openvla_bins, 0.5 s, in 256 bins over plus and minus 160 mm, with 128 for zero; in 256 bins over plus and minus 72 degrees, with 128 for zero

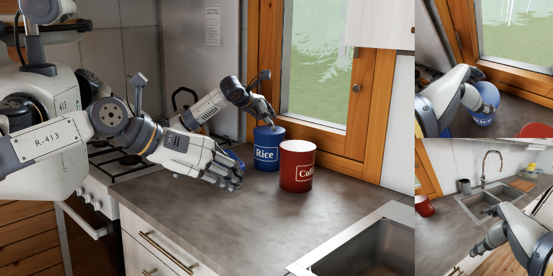R -1 64 738, 28 58 76, 95 -5 -31, 96, tips 15 -12 123, 21 103 125, 4 106 126, -12 107 122, -28 104 103. L 214 -55 1309, 61 74 30, -11 45 -89, 76, tips 15 1 124, 21 -89 125, 4 -90 125, -12 -89 122, -28 -98 105. Camera 534, -2 -95 -32

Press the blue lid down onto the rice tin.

128 128 128 128 128 128 255 128 128 128 128 128 128 128 128 128 128 128 128 128 128 128 128 139 131 128 128 128 172 128 128 128 128 130 128 128 131 128 128 128 128 128 128 128
